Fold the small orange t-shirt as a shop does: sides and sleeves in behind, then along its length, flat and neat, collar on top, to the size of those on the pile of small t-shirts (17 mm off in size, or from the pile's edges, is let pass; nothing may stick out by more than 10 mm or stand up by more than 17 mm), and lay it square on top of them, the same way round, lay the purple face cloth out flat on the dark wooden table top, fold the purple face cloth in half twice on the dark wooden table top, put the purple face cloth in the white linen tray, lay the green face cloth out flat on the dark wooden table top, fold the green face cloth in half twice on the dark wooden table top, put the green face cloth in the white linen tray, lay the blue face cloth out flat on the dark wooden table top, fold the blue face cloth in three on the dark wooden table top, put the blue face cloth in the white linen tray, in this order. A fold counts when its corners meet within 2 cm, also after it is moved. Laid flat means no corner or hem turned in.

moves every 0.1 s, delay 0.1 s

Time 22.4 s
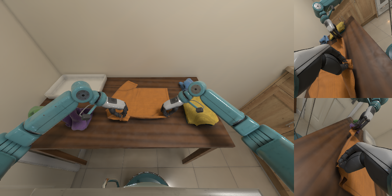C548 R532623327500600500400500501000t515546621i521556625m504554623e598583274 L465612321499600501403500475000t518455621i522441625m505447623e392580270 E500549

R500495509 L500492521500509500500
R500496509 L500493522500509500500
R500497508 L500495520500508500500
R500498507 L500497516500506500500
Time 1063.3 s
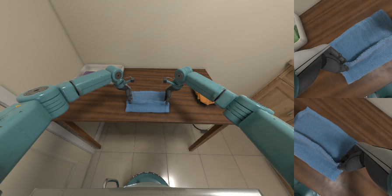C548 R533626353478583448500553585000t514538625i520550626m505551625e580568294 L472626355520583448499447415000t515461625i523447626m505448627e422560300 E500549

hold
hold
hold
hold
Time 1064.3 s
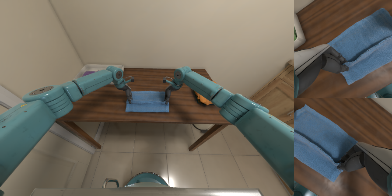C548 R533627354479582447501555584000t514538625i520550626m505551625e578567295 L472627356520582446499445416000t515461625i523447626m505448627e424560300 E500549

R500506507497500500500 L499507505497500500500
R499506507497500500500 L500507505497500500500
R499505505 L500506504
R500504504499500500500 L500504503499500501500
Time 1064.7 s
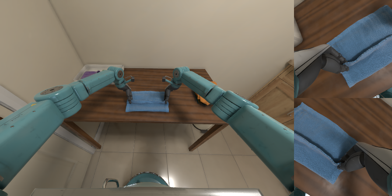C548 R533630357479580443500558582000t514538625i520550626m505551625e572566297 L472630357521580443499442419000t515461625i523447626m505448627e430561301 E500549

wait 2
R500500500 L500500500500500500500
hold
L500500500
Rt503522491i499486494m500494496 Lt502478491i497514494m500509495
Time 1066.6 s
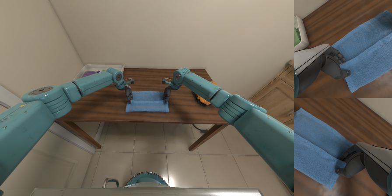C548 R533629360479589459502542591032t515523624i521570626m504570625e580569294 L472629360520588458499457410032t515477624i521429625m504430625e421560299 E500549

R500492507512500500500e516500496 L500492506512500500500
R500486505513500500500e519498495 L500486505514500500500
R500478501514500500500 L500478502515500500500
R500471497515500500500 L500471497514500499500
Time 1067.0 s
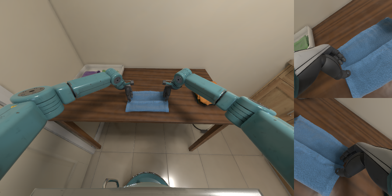C548 R533625363479595475502525597033t515523624i521571626m504571625e587568291 L472625364520595475499475403033t515477624i521429625m504429625e413558297 E500549

R500475496511500500500 L500475495511500499500
R500487498505500500500 L500486498
hold
hold
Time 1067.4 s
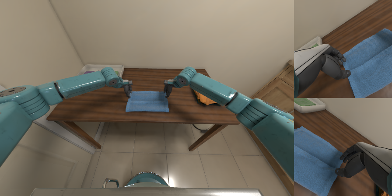C548 R533617363479597488502513599033t515523624i521571626m504571625e592568289 L472617363521597488499488401033t515477624i521429625m504429625e407556296 E500549

hold
R499500496t500498500i500503500m500502500 L500500496t500503500i500497500m500497500
R499500493t500492500i500508500m500508500 L500501492499500501500t500509500i500492500m500491500
R499500488498500500500t500487500i500513500m500513500 L499501488498500501500t500514500i500487500m500487500
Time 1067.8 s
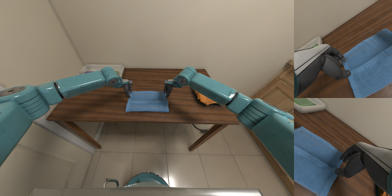C548 R533617362479597488502513599036t515522624i521572626m504572625e593568289 L472617362521597487499487401036t515478624i521427625m504428625e407556295 E500549

R499500486t500483500i500516500m500516500 L500500485498500500500t500517500i500484500m500484500e493496497
R498500485498499500500i500512500m500512500 L500500484498500500500i500488500m500488500
R499500484498499500500 L500500484498500500500
R499500484497500500500 L499501485497500500500
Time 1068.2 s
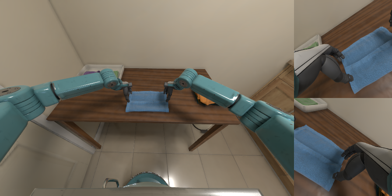C548 R532617356479597485501515599069t515505624i521589626m504589625e595569287 L472617356521597485499485401070t515496624i521410625m504410626e404556294 E500549

R499500485 L499500486497500500500
R499500486498500500500 L500500486
R499500486498499501500 L500500485498500500500
R499500486497500501500 L500500486498500500500
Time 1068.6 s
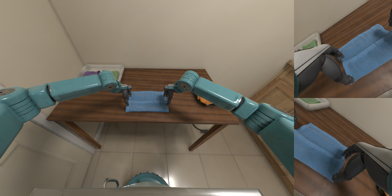C548 R532617350479596483501518598072t515503624i521590626m504590625e597569286 L472617351521596482499482402073t515497624i521409625m504409625e402556293 E500549

R499501485497500500500 L500500487498500500500
R499502485 L500502487
R499504484e507500496 L500504486499500500500
R499507484 L500507486
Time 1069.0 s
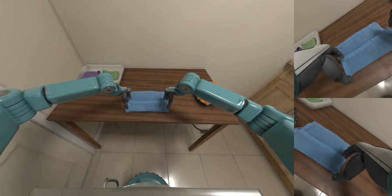C548 R531618343479596480501521598072t515503624i521590626m504590625e600570283 L472617344521596480499480402073t515497624i521409625m504409625e399556291 E500549

R499508486 L500510487
R499510489 L500511491
R499512492 L500511494
R500514495 L500513496e501503500
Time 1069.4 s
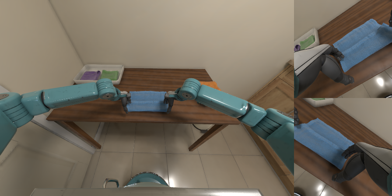C548 R531621338479596480501521598072t515503624i521590626m504590625e602572281 L472621339521596479499479402073t515497624i521409625m504409625e398559289 E500549

R500514498 L500514497
R500512499 L500512499
R500509500 L500510500
R500505500
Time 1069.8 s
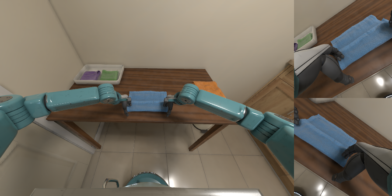C548 R531626336479596480501521598072t515503624i521590626m504590625e601574280 L472626338521596479499479402073t515497624i521409625m504409625e398560289 E500549

L500502500
hold
R500500500
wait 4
R500500501
hold
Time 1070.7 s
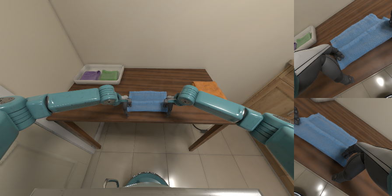C548 R531627337479596480501521598072t515503624i521590626m504590625e601574280 L472627338521596479499479402073t515497624i521409625m504409625e398560289 E500549

hold
hold
R500501500 L500501500
R500503499 L500503500
R500505499 L500504500
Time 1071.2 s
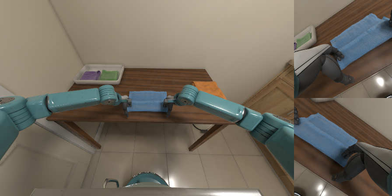C548 R531627337479596480501521598072t515503624i521590626m504590625e601574279 L472628338521596479499479402073t515497624i521409625m504409625e398561289 E500549

R500505500 L500504500
R500504500 L501503500
R500503499
L500500500
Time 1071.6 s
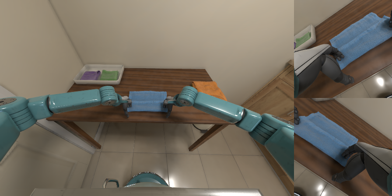C548 R531629337479596480501521598072t515503624i521590626m504590625e601575279 L472629338521596479499479402073t515497624i521409625m504409625e399561289 E500549

Lm501500500
L500501500
R500501500
hold
Lm500499500
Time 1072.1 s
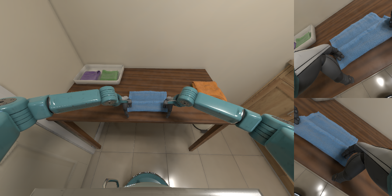C548 R531629337479596480501521598072t515503624i521590626m504591625e601575279 L472629338521596480499479402073t515497624i521409625m504409625e399561289 E500549

Rm500501500
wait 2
R500501498 L500500498
R500501495 L500500494
R500501490 L500500490
R500500485 L500500485m499500500
R501500482m499499501 L500500483
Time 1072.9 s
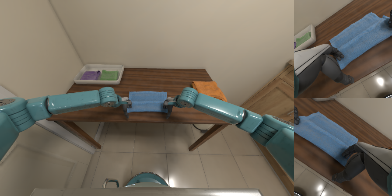C548 R531629334479596480501520598073t515503624i521590626m504592625e602575278 L472629335521596480499479402073t515497624i521409625m505408625e397562287 E500549

R501500481 L500499482
R500499481 L500499482
R500499482 L500499482m500501500
R500499482m500499500 L500499482
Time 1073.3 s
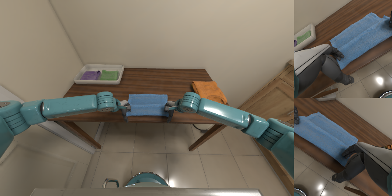C548 R531628326479596480501521598073t515503624i521590626m504591626e605576274 L472628328521596480499479402074t515497624i521409625m504408625e394562285 E500549

R501499482 L500500482
R501500482m500499500 L500501482
R500501482 L500501482
R499501484m500499500 L500501483
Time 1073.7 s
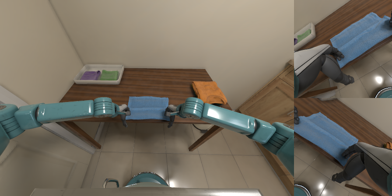C548 R531628319479596480501521598073t515503624i521590626m504591626e607576272 L471628321521596480499479402073t515497624i521409625m504409625e393563283 E500549

R500501487 L500502487m501501500
R500501492m501499499 L500502492
hold
R499500499 L500500499
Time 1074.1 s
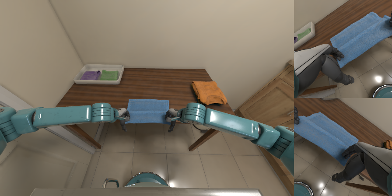C548 R531628314479596480501521598072t515503624i521590626m504590625e609577270 L471629316521596480499479402073t515497624i521409625m505409625e391565281 E500549

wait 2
Lm499500501
Rm500500501
R500501500 L500501500
R500502500 L500502500
R500502499 L500502498
R500501498m499501500 L500501496
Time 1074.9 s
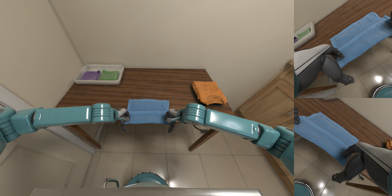C548 R531629314479596480501521598072t515503624i521590626m505590626e608577270 L471629316521596480499479402073t515497624i521409625m504409626e391565281 E500549

R500501497 L500501495
L500501495
Lm500501499
R500501499 L500501498
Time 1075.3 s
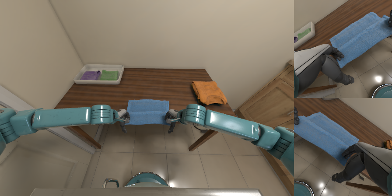C548 R531629313479596480501521598073t515503624i521590626m504591625e609578269 L471629314521596480499479402073t515497624i521409625m504409626e391565281 E500549

hold
hold
hold
R501498501507500500500 L500498503507500500500
R501496501514501500500m500499500 L500496505514500501500m500500501
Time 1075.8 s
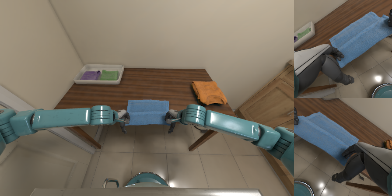C548 R531629313479596481501520598073t515503624i521590626m504591625e609578268 L471629314521596480499480402073t515497624i521409625m504410625e391565280 E500549

R501499500518501500500 L500498503518500500500
R500503499518500500500 L500502500518500500500
R500506498518500500500 L500505498518500500500e499513489
R500506498518500500500 L501506498518500500500e500513490
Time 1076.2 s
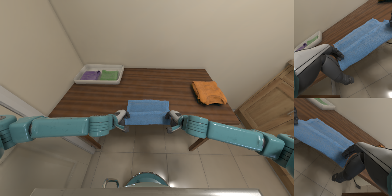C548 R531629314479598505501495600072t515503624i521590626m504590625e611582262 L471629315520598505499505400073t515497624i521409625m504410626e390570276 E500549

R500506498518500500500 L501506498518500500500
R500506499518500500500 L500507499518500500500
R500507499518500500500e499510484 L500507500518500500500
R500507500518500500500e498510485 L500507500518500500500
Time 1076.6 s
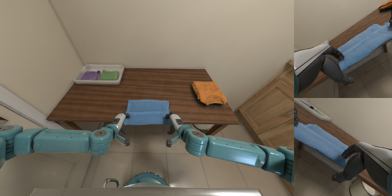C548 R531632314480593530501470595072t515503624i521590626m504590625e611586254 L471632316521593529499530405073t515497624i521409625m504410626e390577271 E500549

R500506500518500500500e497511486 L500506500518500500500
R500506501519500500500t500502500i500499500m500498500e495511486 L500506501519500500500t500498500i500502500m500502500
R500506502519500500500t500504500m500499500 L500506502519500500500t501494500i500504500
R500505504518500500500t501510500i500495500m500497500 L500505503518500500500t500497500i500502500
